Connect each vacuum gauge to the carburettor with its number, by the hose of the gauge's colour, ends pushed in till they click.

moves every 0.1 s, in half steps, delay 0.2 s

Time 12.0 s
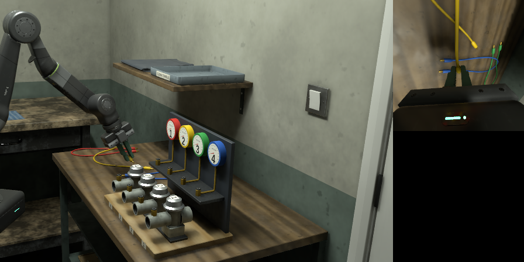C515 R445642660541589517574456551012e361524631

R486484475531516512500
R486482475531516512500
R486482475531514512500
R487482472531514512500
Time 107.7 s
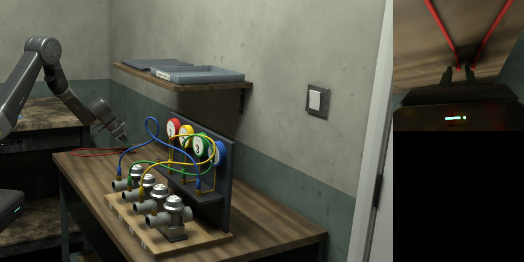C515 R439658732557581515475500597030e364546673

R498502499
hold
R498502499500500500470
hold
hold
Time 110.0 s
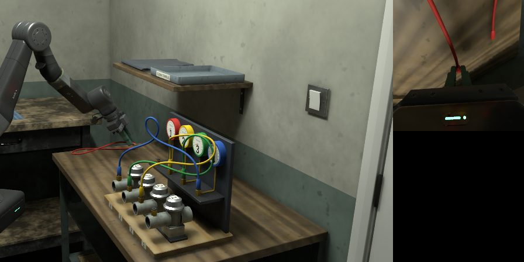C515 R440643709551585515515474596012e360532654

R502478439520530511500
R502476439519530509500
R502478439519530507500
R503478441521530506500
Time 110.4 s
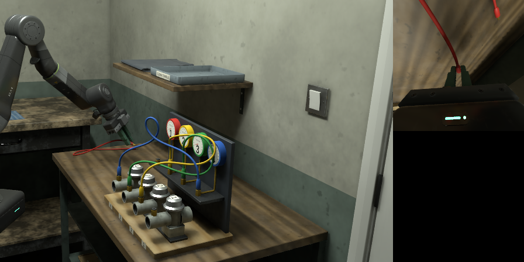C515 R441638695548586517538462584012e358527644

R503478443521530508500
R506478444521530508500
R506478444521530506500
R508478445521528506500
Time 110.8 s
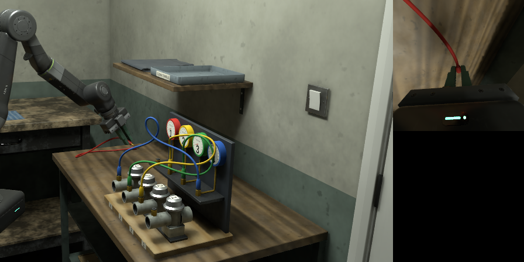C515 R442633683548586520558452566012e354523635

R509478447521528506500
R511478448523530506500
R514478450523530506500
R514478450521528506500
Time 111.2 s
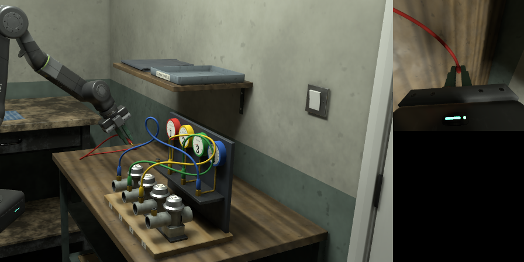C515 R444629671548584523573447543012e351520628

R515478452523528506500
R516478451523530506500
R516478451523530506500
R516478451523528506500
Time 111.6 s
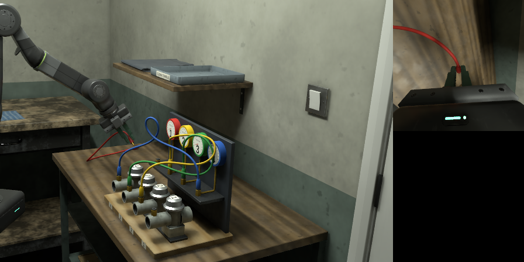C515 R447624660550582527582445516012e349518622

R516478451522528504500
R516478451522528504500
R515476452524528503500
R516478451524528503500
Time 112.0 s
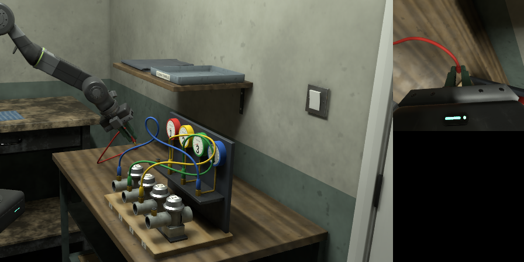C515 R451620649553579530584448488012e347517617

R516480451524528503500
R517478453524528503500
R517478453524528503500
R519478452524528503500
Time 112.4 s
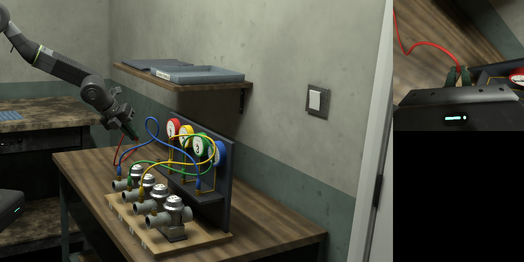C515 R455615638558575532580455460012e345517613

R521480454524528503500
R526482454524528503500
R530486455523528501500
R533488457523528501500
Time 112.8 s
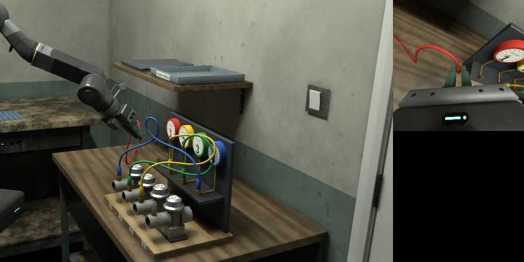C515 R459610628563570532570466437012e345516610

R535488458525528501500
R536490460525526501500
R538490459525526501500
R534492460523526501500
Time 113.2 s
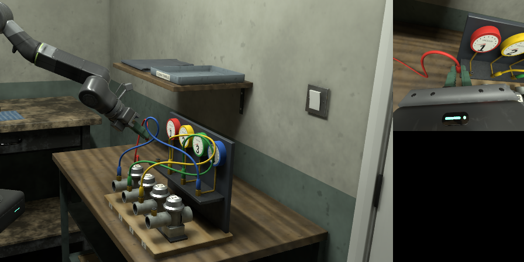C515 R467608618569565531554481418012e348517608

R531500465521522502500
R520516477515516500500
R509534487506508500500
R501534496502504499500
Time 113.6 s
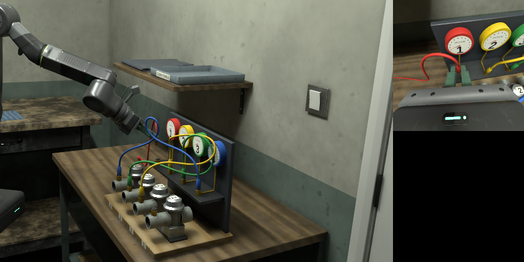C515 R475607610574560529538497408012e354519606

R499526498
R498512501
hold
hold
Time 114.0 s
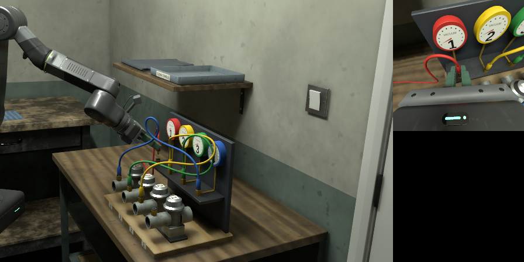C515 R476614608576559527534500406012e359520605

hold
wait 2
R497498503
hold
R496498501
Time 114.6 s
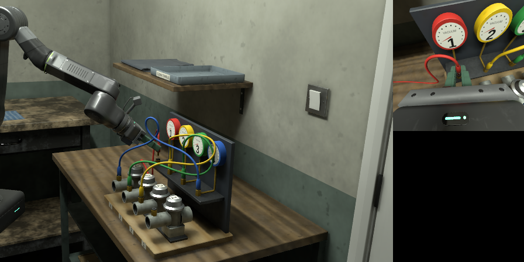C515 R476614608576560527534500406012e359520605

hold
hold
R498508501
R500516500
R500518500
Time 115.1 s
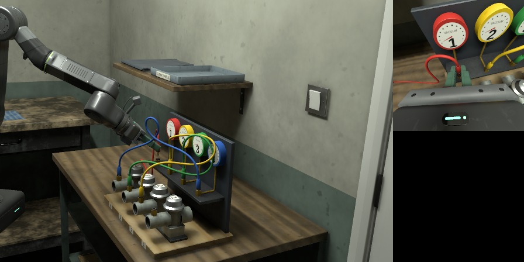C515 R476614609576560527534500406012e359520606

R498518501
R498510501
hold
R498504501
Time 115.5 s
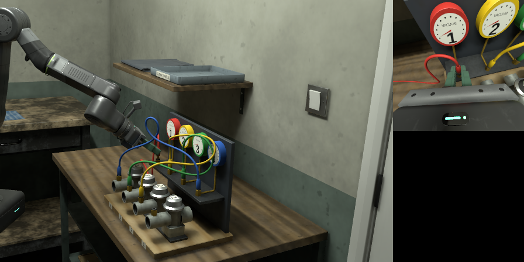C515 R476618609576559527534500406012e361521605

hold
hold
R498510501
R498516501
R498522501503498497500
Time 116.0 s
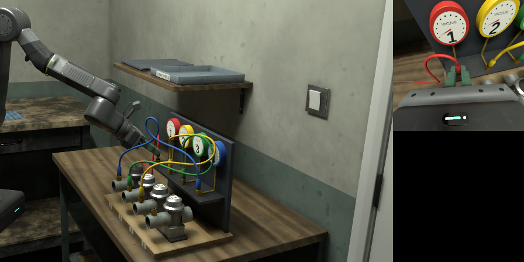C515 R476618609576559527534500406012e362521605

R498522499503498495500
R498522501501500502500
R500520500497500511500
R500518500496500516500
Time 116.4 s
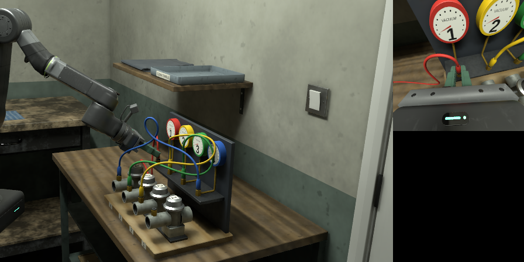C515 R476619609578555529534500406012e363522604

R500512500495500512500
R498506501497500505500
R498500501502500499500
R498498501501500498500
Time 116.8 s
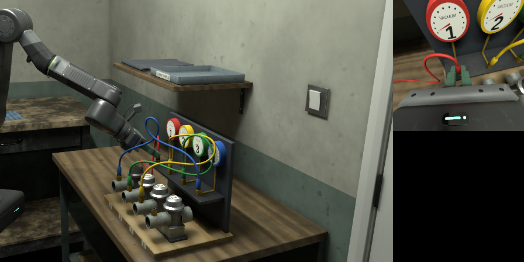C515 R476620609575560528534500406012e363522605

hold
hold
R498498501500500500519
hold
hold
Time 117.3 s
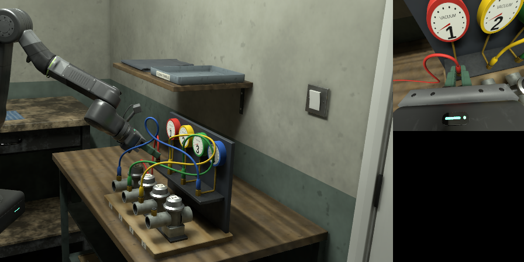C515 R476620609575560528534500406012e363522605

hold
hold
hold
R498498499
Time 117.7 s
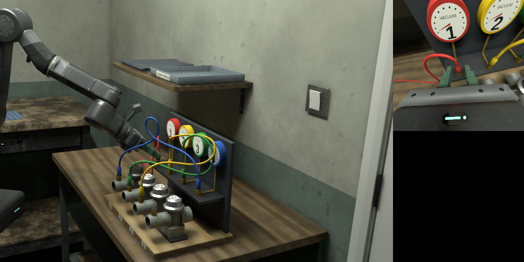C515 R476620609575560528534500406031e363522605

R490492495
R479482492
R465468488
R456456486
R453454491504504505500
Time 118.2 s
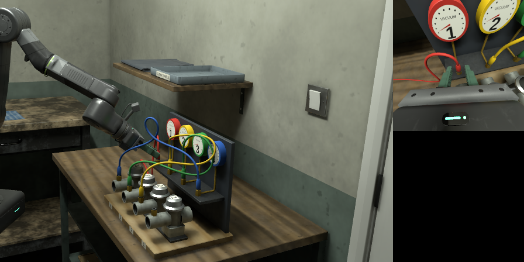C515 R474618608575560528534500406031e360521605

R458462500510508512500
R463478509513512517500
R467490516517516522500
R467494521520520523500
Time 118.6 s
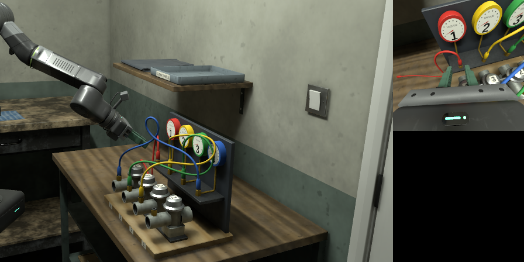C515 R465609606574562528532505405031e348517605

R465496521520520523500
R466500525520520523500
R468506531520520523500
R467514543520520525500
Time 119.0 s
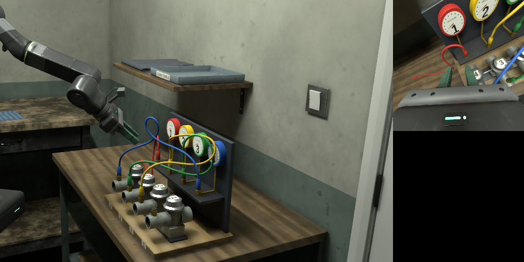C515 R457608610566570528516523404031e341516607

R468522554518520526500
R469528562518520524500
R467532569518520524500
R465532571518520526500
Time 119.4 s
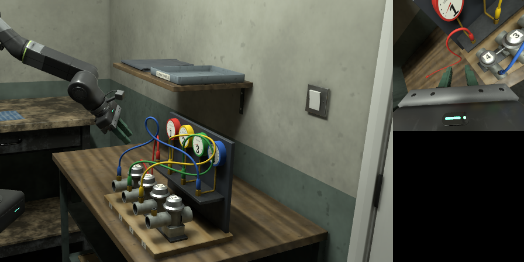C515 R450611619557577529495538408031e339515608

R467532571518520526500
R467534569516520526500
R469534568516520526500
R472532567516520526500
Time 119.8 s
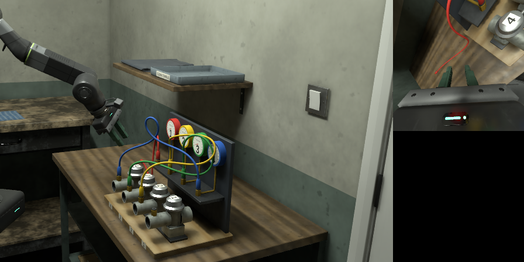C515 R443618635546583532473547416031e340516611

R476530566514520527500
R481528562514522527500
R486526557513522528500
R489526553513520528500
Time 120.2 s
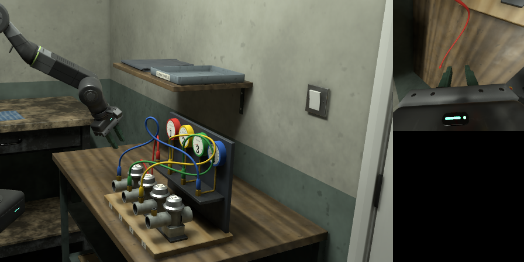C515 R437626650534587535451548427031e345517616

R491526553513520528500
R493524552511520528500
R493524552509520529500
R493524552509522529500
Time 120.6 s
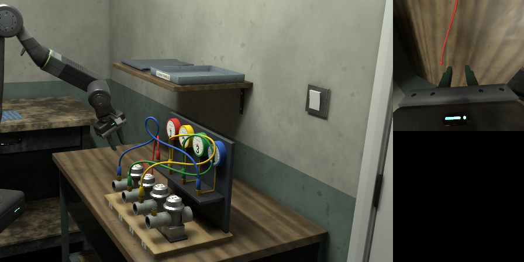C515 R435632663521590539430542442031e353519622

R491524553507522529500
R491524553507520529500
R494524554505520530500
R493524552504520528500
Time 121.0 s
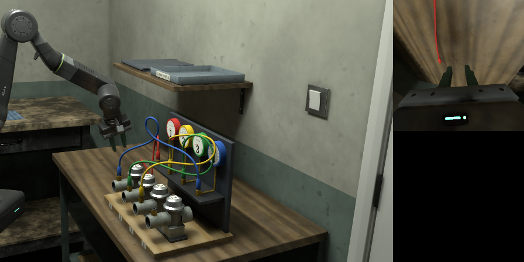C515 R434638675508591541414527457031e362523628

R492522549504518526500
R494518535502514520500
R496512520500508515500
R496504507
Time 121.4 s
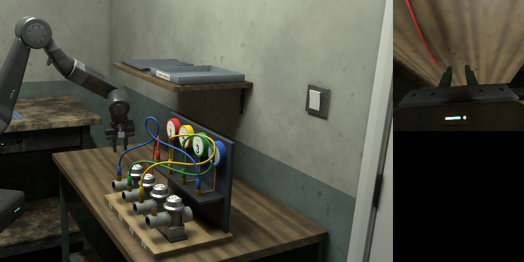C515 R432643687494590544405508471031e370529636

R498500501502502501500
hold
hold
hold
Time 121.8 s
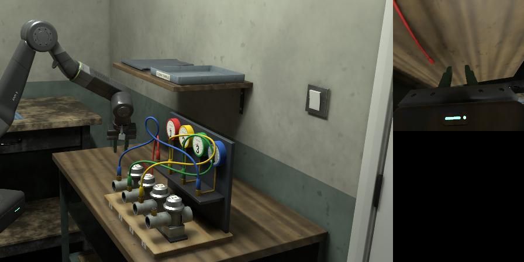C515 R432645690490589545403502475031e372531638

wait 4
R518504505
R542510514498500501500
R566520526499498502500
R581524532
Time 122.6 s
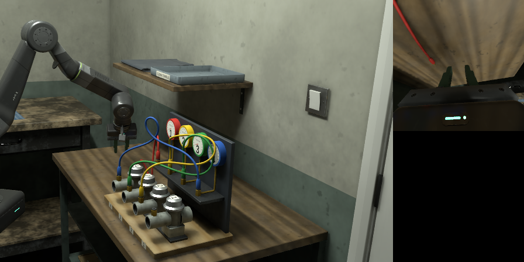C515 R434645690490589545403502476031e374532638

R571522528
R550514520500500500500
R525504507
hold
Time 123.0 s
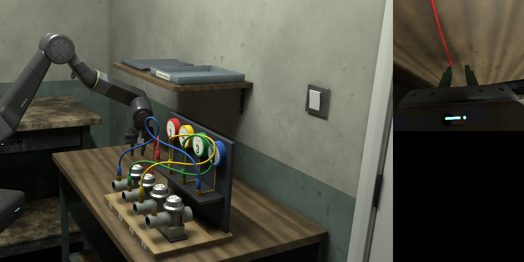C515 R450651697488589544403500475031e386542644

hold
R498498499
R498500501
R497508505500498500500
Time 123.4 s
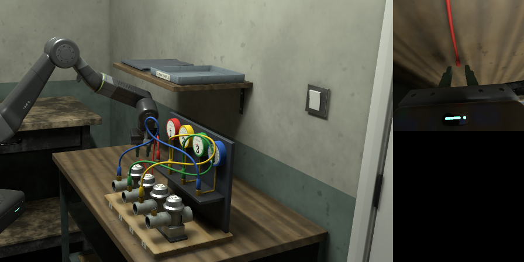C515 R453651698488589544403500475031e388544645

R496516507
R497526509502498499500
R495530510
R495524506
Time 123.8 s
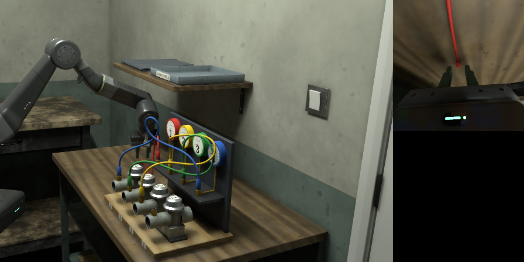C515 R453654699488589544404500474031e389546646

R498512501
hold
hold
R498498499500500500469
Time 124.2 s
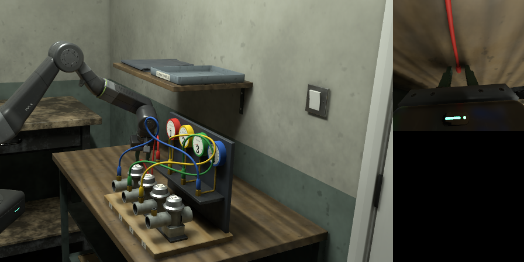C515 R453659700488589545404500473031e391548648

hold
hold
hold
hold
hold
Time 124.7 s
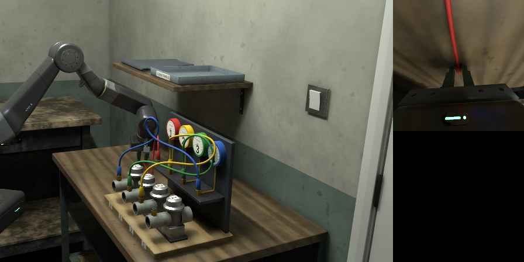C515 R453659700488589545404500473012e391548648

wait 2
R496488495
R493476490500496500500
R485466471497490497500
R474464449494482494500
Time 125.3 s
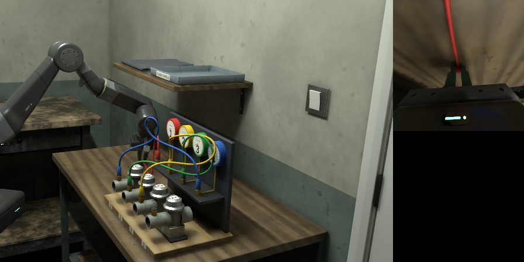C515 R452658700488589544404500473012e391548648

R463466428489474493500
R457470415488470493500
R454474410488468493500
R454474410487466491500
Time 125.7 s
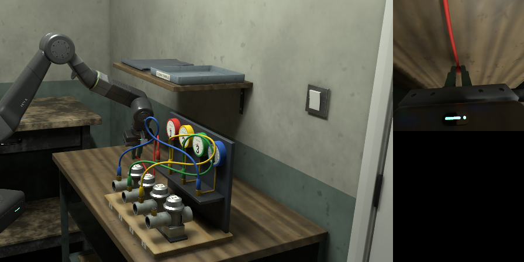C515 R446651688485592537409503458012e385541643

R454474410488464493500
R454472410488466495500
R458470410489466493500
R462464411491468490500
